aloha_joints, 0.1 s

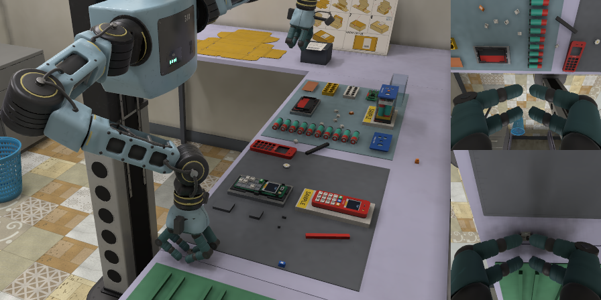R joints 72 89 -104 121 66 -67 37, 332 -400 798, 0 -12 -99, 100 3 0, 8, tips 19 -12 109, 19 12 109, -19 12 109, -19 -12 109. L joints 112 83 -95 122 -75 108 -49, 350 337 1050, -12 0 -99, 0 -100 0, 7, tips 19 12 109, 19 -12 109, -19 -12 109, -19 12 109. Torso joints 690. Base. Camera 713 -1099 1492, -34 81 -48, 92 39 0
[1.948, 1.448, -1.659, 2.121, -1.301, 1.878, -0.859, 0.07, 0.019, 0.012, 0.109, 0.019, -0.012, 0.109, -0.019, -0.012, 0.109, -0.019, 0.012, 0.109, 1.263, 1.557, -1.818, 2.112, 1.150, -1.175, 0.643, 0.07, 0.019, -0.012, 0.109, 0.019, 0.012, 0.109, -0.019, 0.012, 0.109, -0.019, -0.012, 0.109, 0.690, 0.000, 0.000, 0.000]

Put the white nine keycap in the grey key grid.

[1.948, 1.448, -1.660, 2.121, -1.301, 1.878, -0.859, 0.07, 0.019, 0.012, 0.109, 0.019, -0.012, 0.109, -0.019, -0.012, 0.109, -0.019, 0.012, 0.109, 1.263, 1.558, -1.818, 2.110, 1.150, -1.173, 0.640, 0.05, 0.019, -0.010, 0.109, 0.019, 0.009, 0.109, -0.019, 0.009, 0.109, -0.019, -0.009, 0.109, 0.690, 0.000, 0.000, 0.000]
